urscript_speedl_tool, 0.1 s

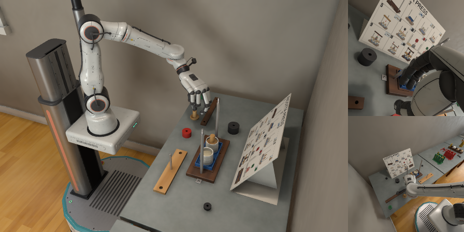R 88 916 1198, 2 97 -23, 67 -18 -72, 36, tips 21 37 176, 34 95 178, 9 95 178, -14 57 94, -30 56 84. Base. Camera 1055, -3 62 78, 100 4 0

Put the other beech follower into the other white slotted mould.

speedl(in_tool([0.082, -0.094, -0.002, -0.04, -0.38, -0.62]), a=5)
rq_move(187)
set_thumb([0.000, 0.000, 0.000])
set_index([0.000, 0.000, 0.000])
set_middle([0.000, 0.000, 0.000])
set_ring([0.000, 0.000, 0.000])
set_little([0.000, 0.000, 0.000])
set_base([0.000, 0.000, 0.00])
